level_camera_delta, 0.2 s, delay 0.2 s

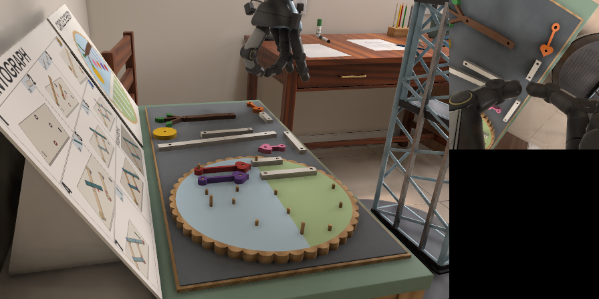R 98 243 961, -17 98 -5, 77 16 62, 5, tips 0 -16 158, 30 124 157, 0 13 160, -30 118 163. Camera 1123, 1 42 91, 100 -2 0

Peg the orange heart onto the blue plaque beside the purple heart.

R492546565506527477501t500500500i500501500m500500500r500504496
